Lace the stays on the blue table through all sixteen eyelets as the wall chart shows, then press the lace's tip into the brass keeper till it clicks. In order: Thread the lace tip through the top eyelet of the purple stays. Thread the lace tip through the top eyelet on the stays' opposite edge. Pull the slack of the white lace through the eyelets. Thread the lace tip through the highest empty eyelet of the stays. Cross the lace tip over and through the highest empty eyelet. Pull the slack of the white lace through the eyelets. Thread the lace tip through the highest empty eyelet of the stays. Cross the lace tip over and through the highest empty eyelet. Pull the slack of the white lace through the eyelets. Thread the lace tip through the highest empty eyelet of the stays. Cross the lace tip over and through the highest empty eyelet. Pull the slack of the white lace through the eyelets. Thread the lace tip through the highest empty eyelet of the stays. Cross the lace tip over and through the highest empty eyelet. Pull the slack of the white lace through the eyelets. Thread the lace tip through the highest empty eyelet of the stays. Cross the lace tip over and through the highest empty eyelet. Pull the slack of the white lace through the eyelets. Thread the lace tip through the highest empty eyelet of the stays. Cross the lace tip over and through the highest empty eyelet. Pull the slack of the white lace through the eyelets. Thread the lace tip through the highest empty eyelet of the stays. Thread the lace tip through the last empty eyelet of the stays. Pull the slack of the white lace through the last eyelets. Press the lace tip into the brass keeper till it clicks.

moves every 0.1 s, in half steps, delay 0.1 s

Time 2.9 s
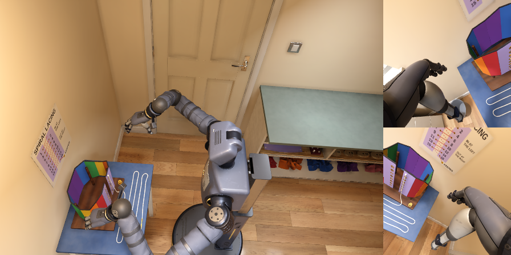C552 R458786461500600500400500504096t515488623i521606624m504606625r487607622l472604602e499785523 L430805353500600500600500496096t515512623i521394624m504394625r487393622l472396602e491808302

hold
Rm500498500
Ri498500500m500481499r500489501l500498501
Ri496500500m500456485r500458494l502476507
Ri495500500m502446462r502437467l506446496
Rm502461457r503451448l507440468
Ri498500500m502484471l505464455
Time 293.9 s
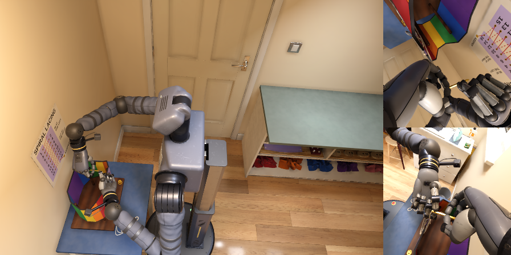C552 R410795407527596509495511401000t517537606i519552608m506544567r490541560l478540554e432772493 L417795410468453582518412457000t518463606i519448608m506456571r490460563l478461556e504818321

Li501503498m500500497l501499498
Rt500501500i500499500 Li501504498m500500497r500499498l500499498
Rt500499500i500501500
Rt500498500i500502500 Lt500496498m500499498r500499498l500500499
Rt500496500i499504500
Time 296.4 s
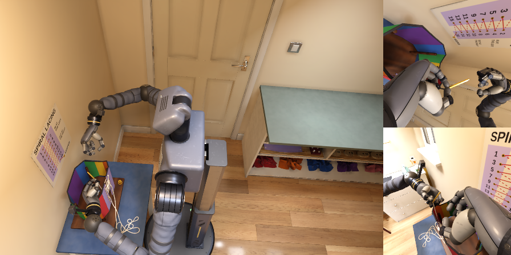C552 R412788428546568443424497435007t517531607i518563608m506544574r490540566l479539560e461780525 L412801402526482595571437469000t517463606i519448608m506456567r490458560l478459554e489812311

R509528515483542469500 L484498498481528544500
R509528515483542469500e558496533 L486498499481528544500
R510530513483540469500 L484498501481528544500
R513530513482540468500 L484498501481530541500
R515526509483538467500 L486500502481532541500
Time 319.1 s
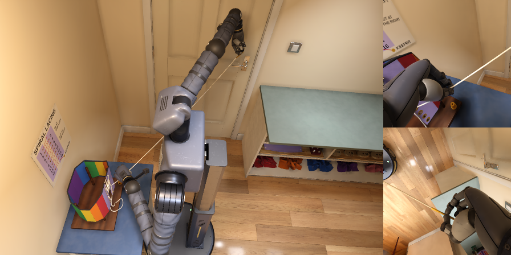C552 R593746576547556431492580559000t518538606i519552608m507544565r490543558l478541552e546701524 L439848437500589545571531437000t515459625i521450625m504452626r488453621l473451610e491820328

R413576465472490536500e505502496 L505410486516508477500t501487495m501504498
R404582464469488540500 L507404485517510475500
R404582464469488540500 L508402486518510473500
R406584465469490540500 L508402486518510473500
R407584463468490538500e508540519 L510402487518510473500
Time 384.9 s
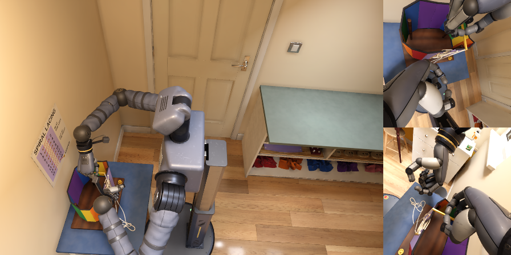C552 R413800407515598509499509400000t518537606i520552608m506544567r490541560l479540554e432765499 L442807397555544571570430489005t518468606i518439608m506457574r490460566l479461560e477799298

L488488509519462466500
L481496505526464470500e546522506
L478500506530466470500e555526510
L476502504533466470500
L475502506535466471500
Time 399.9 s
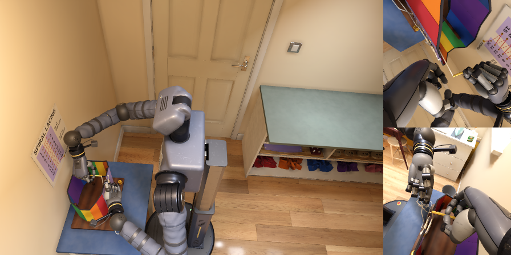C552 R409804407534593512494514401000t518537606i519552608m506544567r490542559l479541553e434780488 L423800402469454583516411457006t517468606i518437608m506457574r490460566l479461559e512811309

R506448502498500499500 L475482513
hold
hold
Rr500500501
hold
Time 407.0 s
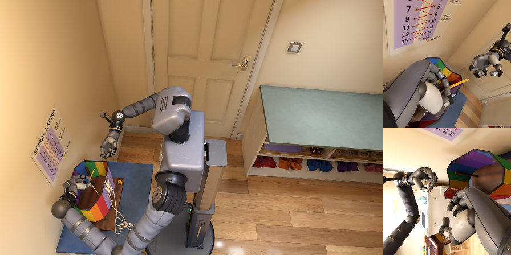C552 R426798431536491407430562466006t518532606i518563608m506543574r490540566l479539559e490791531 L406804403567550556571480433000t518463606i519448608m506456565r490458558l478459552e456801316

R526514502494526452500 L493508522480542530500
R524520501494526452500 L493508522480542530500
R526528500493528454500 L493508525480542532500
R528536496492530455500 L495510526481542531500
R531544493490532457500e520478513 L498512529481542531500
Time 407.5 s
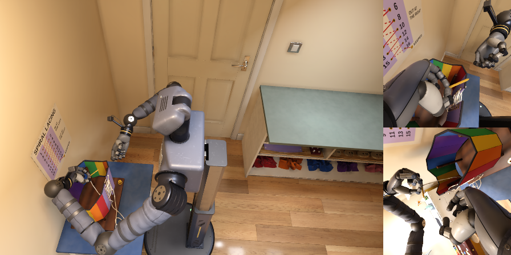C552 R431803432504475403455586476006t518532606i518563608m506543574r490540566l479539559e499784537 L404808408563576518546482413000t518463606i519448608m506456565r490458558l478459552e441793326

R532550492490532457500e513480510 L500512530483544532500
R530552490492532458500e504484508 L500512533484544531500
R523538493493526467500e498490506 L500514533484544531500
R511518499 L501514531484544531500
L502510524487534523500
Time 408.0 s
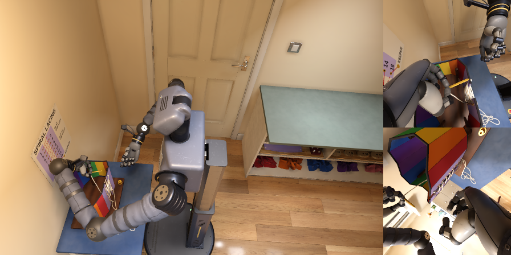C552 R437814430470472409480595477006t518532606i518563608m506543574r490540566l479539559e502780540 L403812415539590483513476404000t518463606i519448608m506456565r490458558l478459552e432785338

R500500500501500498500 L500504513493516512500
L500502503
hold
hold
hold
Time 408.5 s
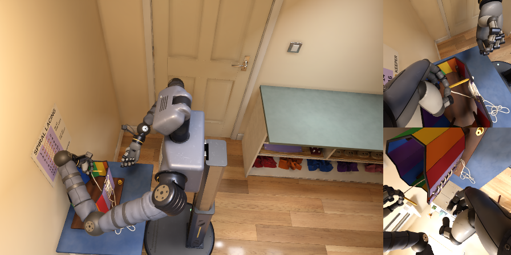C552 R437815430469472409481596477006t518532606i518563608m506543574r490540566l479539559e501779540 L402813417529592475504472404000t518463606i519448608m506456565r490458558l478459552e429783343

hold
hold
Le493484489
Le488468480
Le484462478
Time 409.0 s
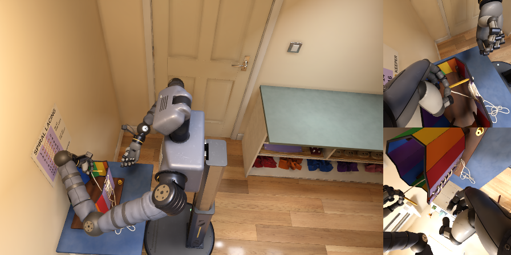C552 R437815430469472409481596477006t518532606i518563608m506543574r490540566l479539559e501779540 L403813417530592475505472404000t518463606i519448608m506456565r490458558l478459552e429782342

Le489472484
hold
hold
hold
hold
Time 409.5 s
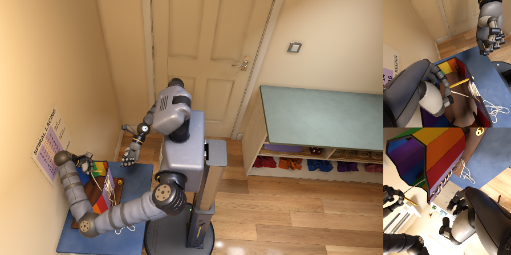C552 R437815430469472409481596477006t518532606i518563608m506543574r490540566l479539559e501779540 L402813417530592475505473404000t518463606i519448608m506456565r490458558l478459552e427776339

R491548495504500495500 L500548500
R482594494509500492500 L500596500
R476614492511500489500 L500620503
R475614493511500489500 L499618504
R476616494511500489500 L501618506e522538517
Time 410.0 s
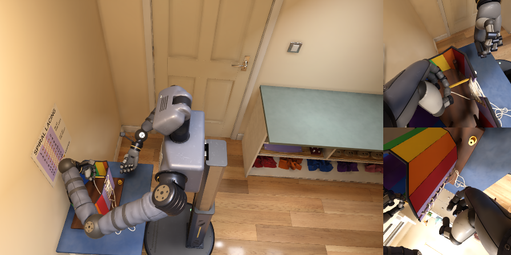C552 R433834428468480407487598483006t518532606i518563608m506543574r490540566l479539559e500788535 L402833417530592475505472404000t518463606i519448608m506456565r490458558l478459552e430783340

R479616494513500487500 L502616504e521536522
R479610491511500489500 L500610503e520534526
R477602490510500490500 L500602503
R475576483509500492500 L500580503
R473548476 L502556501
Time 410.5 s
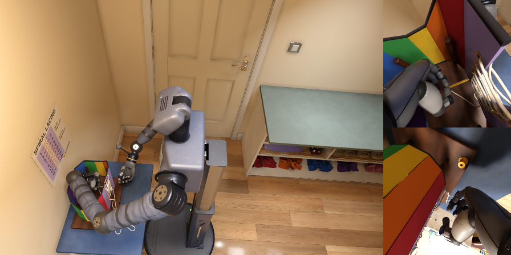C552 R427863426467491406497600491006t518532606i518563608m506543574r490540566l479539559e497803521 L402862418530592475504472404000t518463606i519448608m506456565r490458558l478459552e435792347

R474528472 L500542500
R478518470 L500532500
R486508469 L503520500502498501500
R492502471
R496500472
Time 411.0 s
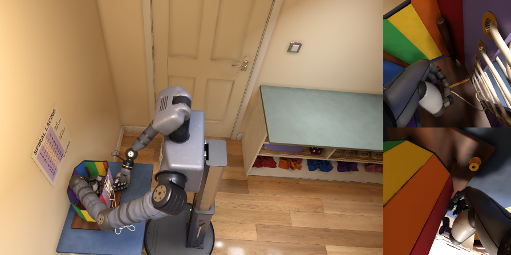C552 R421868418467493406498600493006t518532606i518563608m506543574r490540566l479539559e491809513 L403871418530592476505473404000t518463606i519448608m506456565r490458558l478459552e438796352

R498500473
hold
R501500496
hold
hold
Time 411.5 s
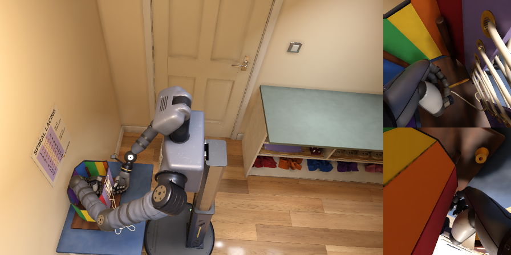C552 R421868414467493406498600493006t518532606i518563608m506543574r490540566l479539559e488810510 L403871418530592476505473404000t518463606i519448608m506456565r490458558l478459552e438796351

hold
hold
hold
hold
L502500501498500499500
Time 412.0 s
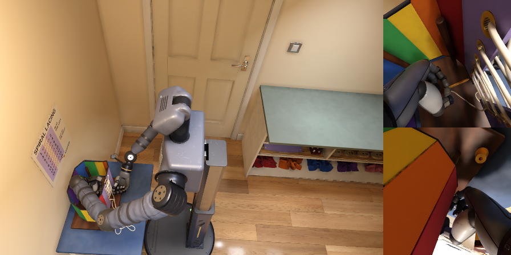C552 R421868414467493406498600493006t518532606i518563608m506543574r490540566l479539559e488810510 L403871418530592476505473404000t518463606i519448608m506456565r490458558l478459552e438796351

L506502502498498496500
L509502502499498494500
L513504500499498492500
R501500498 L516502499499498492500
L517500501497496490500
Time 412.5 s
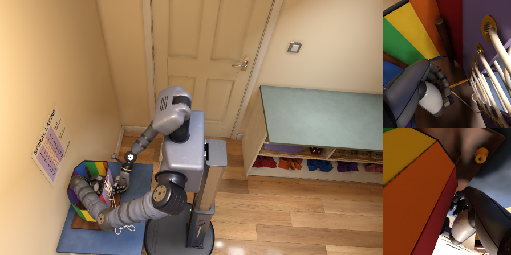C552 R421868414467493406498600493006t518532606i518563608m506543574r490540566l479539559e488810510 L405871418535590475506472404000t518463606i519448608m506456565r490458558l478459552e438796352

L519496502499496489500
R500500500500502497500 L519496505499498489500
R500500503501502496500 L519498502499498489500
R501500508500500490500 L520500500497496488500
R503500512500500487500 L520502500497494488500
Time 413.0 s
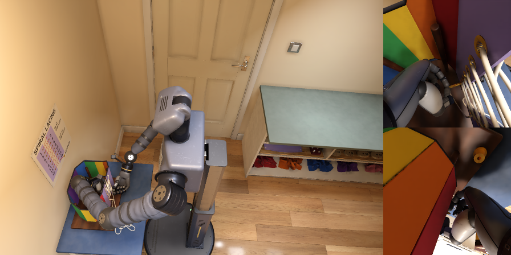C552 R421869414466494406500600493006t518532606i518563608m506543574r490540566l479539559e488810511 L410871419544586475505469405000t518463606i519448608m506456565r490458558l478459552e439797353

R502500514499500484500 L520504500497496488500
R501500511501500486500 L520502500497496488500
R499500507500500490500 L513500500496498492500
hold
L500500500500500500500
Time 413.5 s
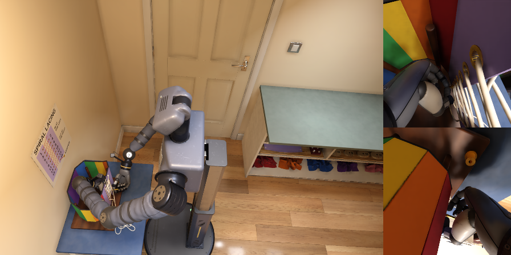C552 R421869417465498406512599493006t518532606i518563608m506543574r490540566l479539559e486808513 L415871419553581474505466406000t518463606i519448608m506456565r490458558l478459552e440798355

Rt500504500i501496500
Rt500505500i501495500
hold
Ri500495500
Rt500496500i500495500
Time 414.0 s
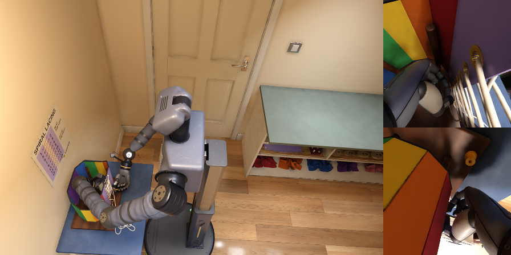C552 R421869417465498406511599493000t518536606i519558608m506543574r490540566l479539559e486808513 L415871419553581474506466406000t518463606i519448608m506456565r490458558l478459552e440798355

Rt500496500i500495500
Rt500498500i500499500
Rt500503499i500498499m500500499r500500499l500501499
Rt500503500i500497500m500500501r500500501l500501500
Rt500505500m500500501r500500501l500500501
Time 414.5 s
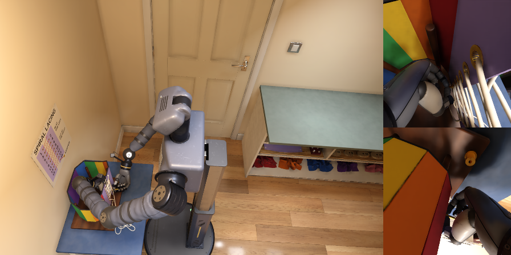C552 R421869417465498406511599493000t518535606i519553608m506543573r490540565l478539559e486808513 L415871419553581474506466406000t518463606i519448608m506456565r490458558l478459552e440798355

Rt500501500i500499500
Rt500502499i500498498m500501499r500500498l501500499
Rt501502498i501497497m500500497r500500497l501500497
Rt501504498i501496497m500500497r500500497
Ri501496498m500500497r500500497l500500497
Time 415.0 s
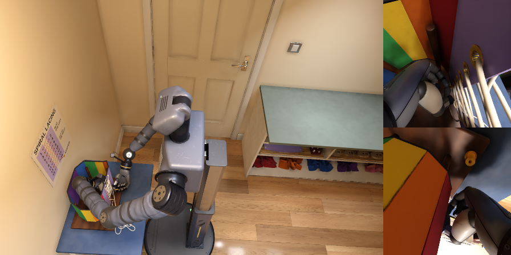C552 R421869417465498406511599493000t518536606i519552607m507543572r490540564l479539558e487808513 L415871419552581474506466406000t518463606i519448608m506456565r490458558l478459552e440798355

Rm500500497r500500497
Rm500500497r500500497l500500498
Rm500500497l500501498 Lt500497499i501503498
Lt500499499i500501499
Rm500501498r500501498l500501499 Lt500501500i500499500
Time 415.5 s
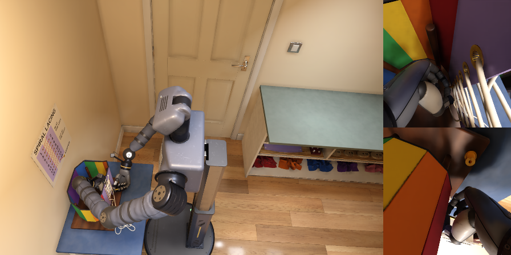C552 R421869417465498406512599493000t518536606i520552607m507543568r490540560l479540554e487808513 L415871419552581474506466406000t518463606i519448608m506456565r490458558l478459552e440798355

Lt500503500i500498500
Lt500504500i499496500
Rm500500499r499501499l500501499 Lt500505500i499495500
Lt500504501i499492500m500500502r500501503l500502502
Lt500502500r500501505l500501504
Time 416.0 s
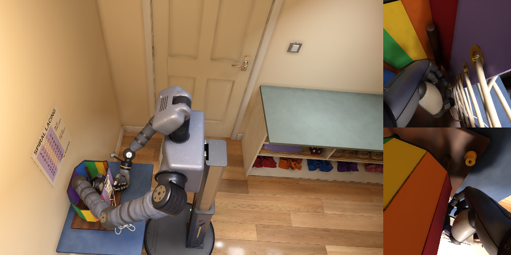C552 R421869417465498406512599493000t518536606i520552607m507544566r490541558l478541553e487808513 L415871419553581474506466406003t517468606i518443608m506456565r490458558l478459553e440798355

Lm500501507
Lm500500506r500499503l500500503
R503500500 L498496499m500500505r500500502
R517498501 L492484501502502504500r500500502l500500502
R530494503 L480472502503506510500m500500502
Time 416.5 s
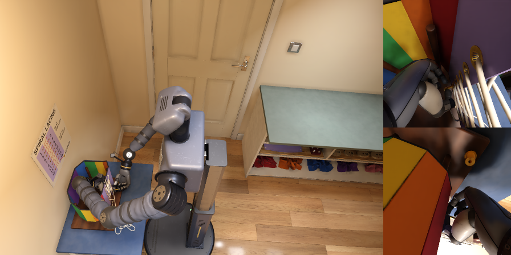C552 R422869417465498406511599493000t518536606i520552607m507544565r490542558l478541553e487808513 L415870419552581474505466406006t517469606i518438608m506457573r490459564l478460558e440798355

R539492505 L471470498503512515500r500501501
R541492506500498500500e514486521 L466472491505518519500l501501501
R540492511500494500500 L467464490507518521500
R536492515500488500500 L471448488505514519500e483476464
R537492521500482497500 L481424488503508512500
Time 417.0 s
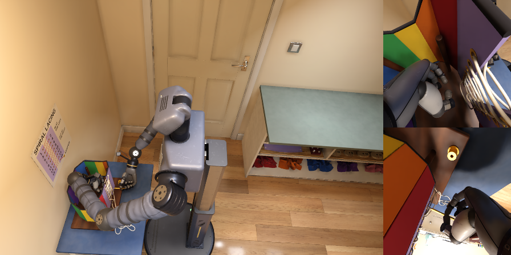C552 R432867419468498405512599494000t518537606i520551607m507544565r490542558l478541553e491805518 L406862418535589472498471404006t517469606i518438608m506457574r490460566l479461559e437794351

R536490525501478496500 L493402489502504507500
R536488528501474496500 L503390492503500502500
R537486531501472496500 L509386492504496501500
R533484536499472494500 L516384492508492503500
R529480540501474493500 L523386493511488506500e496470446
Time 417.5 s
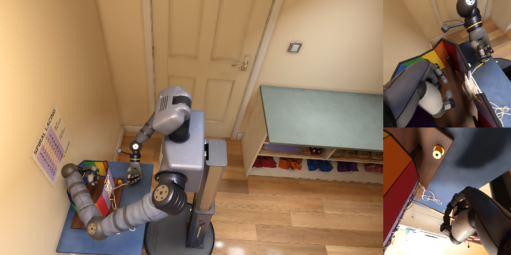C552 R443864426489500401517599498000t518537606i520551607m507544565r490542558l478541553e492800524 L405835415530592476499475403006t517469606i518438608m506457574r490460566l479461559e432787339

R526476545502474491500 L527388491511486506500
R523474548500474490500 L527394491512486504500
R522474550499476489500 L518434496509492502500
R521474552501476488500 L507476501
R520474553501474488500
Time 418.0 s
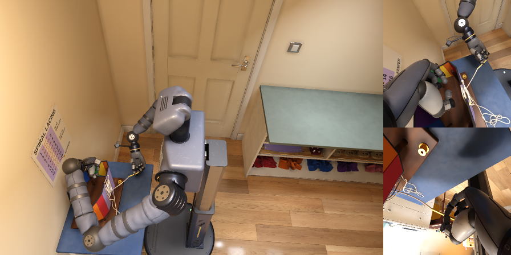C552 R450858439512500401526597503000t518537606i520551607m507544565r490542558l478541553e491792530 L411811414527596487510484402006t517469606i518438608m506457574r490460566l479461559e432780327

R518474549499476489500
R511484531499486494500
R504494511500494497500
L501500498
hold
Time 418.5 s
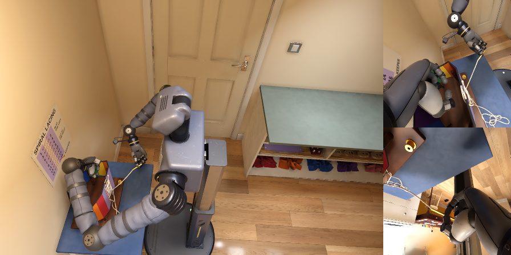C552 R454853447526499403531595507000t518537606i520551607m507544565r490542558l478541553e490787533 L411811414527595487510484402006t517469606i518438608m506457574r490460566l479461559e432780328

hold
hold
hold
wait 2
Lt500502503i499497504m500500502r500500501
Lt500511512i498486513m499498516r499501509l500500502
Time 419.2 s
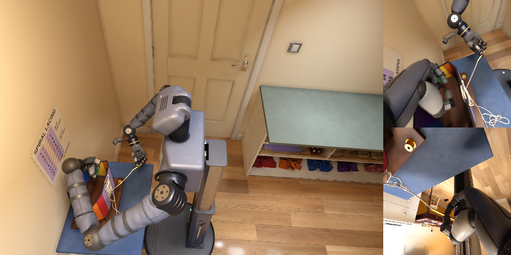C552 R454854447526499403531595507000t518537606i520551607m507544565r490542558l478541553e489787533 L411811414527595487510484402006t517469606i518438608m506457574r490460566l479461559e432780328

Lt501524518i498471517m497479540r498493535l501502520
Lt500535513i502464510m496455546r497461553l497483543
Li504474501m497447530r497439542l493448543
Lt497517499i505490499m501463509r498449517l490438520
Lt497509498i503497499m502480500r501476501l496460500
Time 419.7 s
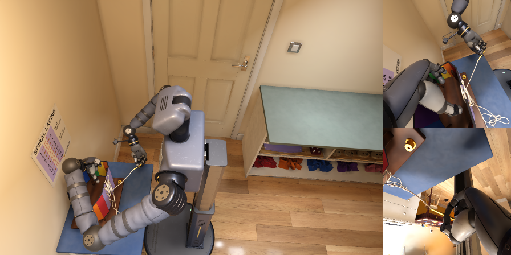C552 R454854447526499403531595507000t518537606i520551607m507544565r490542558l478541553e489787533 L411811414527595487510483402082t518504625i518397625m502415625r487425622l476442606e432780328

Lm501490499r501488498l500482494
Lr501491499l501492496
hold
R513490513503498502500 L504498501503494502500t500494501i500511501m500508500r500508500l500507503
R545472543509494505500t500504498i500497499r500501500 L516496505510484503500t500488501i500516501m500513500r500512500
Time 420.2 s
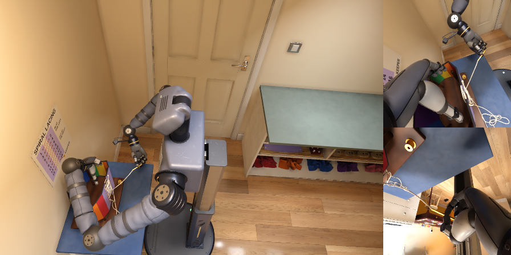C552 R454854447526499403531595507000t518537606i520551607m507544565r490542558l478541553e489787533 L411811414527595487510484402096t515512623i521394624m504394625r488393622l472396603e432780328

R574454570514490508500m500500499 L529494508516476505500t500485501i500514500m500513500r500511500
R587446583515488509500 L538492509521472506500t500487500i500512500m500513500r500511500l501507503
R590446583515486509500t500504498r500500499 L538490509521472506500t500487500i500513500m500512500r500512500l501514503
R586446582515486509500 L535492510521472506500t500487500i500513500m500512500r500511500l500517502
R584446581515488507500 L533494510521472506500t500488500i500512500m500512500r500512500l500512500
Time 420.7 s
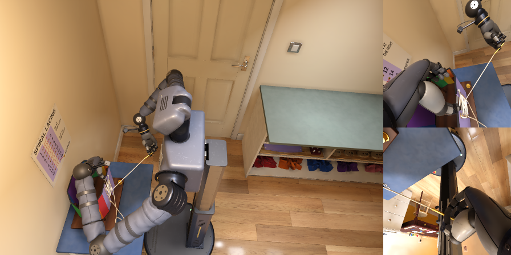C552 R472843464533513407523595521000t518537606i519551608m507544564r490542558l478541553e500764545 L418809417524597506530498405062t515493624i521418625m504414625r488413622l473412609e439786319

R584448581515488507500 L533494510521472506500t500490500i500511500m500512500r500512500l500509499
R584446581512488507500 L533492510521472506500t500491500i500504500m500511500r500512500l500504500
R586444582509490505500e523364483 L535492510521472506500t500492500i500503500m500505500r500505500l500505500
R587444580506494499500e528378474 L537494511521472506500t500497500m500503500r500504500
R586442579499500494500 L536494513521472506500t500501500i500500501m500500501
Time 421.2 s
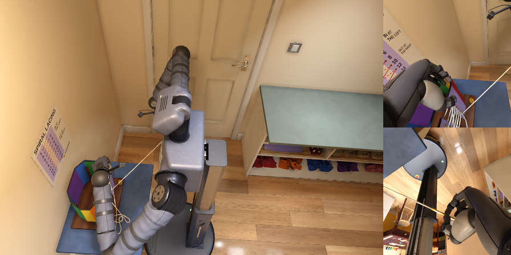C552 R495829486541526413514593535000t518537606i519551608m507544564r490542557l478541552e508726547 L426807421514595529554518417030t515476624i521431625m504431625r488430622l472428609e451794313

R584440578493504489500 L533496513519474505500t500496499i500503500m500502500
R583440579488506486500 L533502513519476505500t500499500i500501500m500501500
R583438579485506486500 L529514512516478505500t501494499i500503499m500502499
R586438579487506487500 L523534513510484503500t500500501i500499500m500499500
R587438577488506486500 L517554513506490502500t500501500i500499500m500499500
